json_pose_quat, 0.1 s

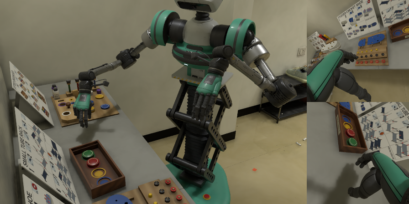R 505 -358 92, 1 -1 -100, 88 48 0, 65, tips 15 7 124, 24 87 126, 7 87 125, -10 40 66, -22 39 59. L 456 229 314, 0 0 -100, -100 0 0, 96, tips 15 12 123, 21 -106 124, 4 -106 125, -13 -107 122, -28 -104 102. Base. Camera 1344 621 844, -73 -50 -46, -57 82 -1
{"right": {"position": [0.505, -0.358, 0.092], "rotation": [0.006, 0.509, 0.861, -0.004], "gripper": 0.065, "thumb": [0.015, 0.007, 0.124], "index": [0.024, 0.087, 0.126], "middle": [0.007, 0.087, 0.125], "ring": [-0.010, 0.040, 0.066], "little": [-0.022, 0.039, 0.059]}, "left": {"position": [0.456, 0.229, 0.314], "rotation": [0.001, 0.707, -0.707, 0.000], "gripper": 0.096, "thumb": [0.015, 0.012, 0.123], "index": [0.021, -0.106, 0.124], "middle": [0.004, -0.106, 0.125], "ring": [-0.013, -0.107, 0.122], "little": [-0.028, -0.104, 0.102]}, "base": [0.000, 0.000, 0.000]}

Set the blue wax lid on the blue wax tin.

{"right": {"position": [0.456, -0.393, 0.090], "rotation": [0.002, 0.475, 0.880, -0.005]}, "left": {"rotation": [0.000, 0.707, -0.707, 0.000]}}
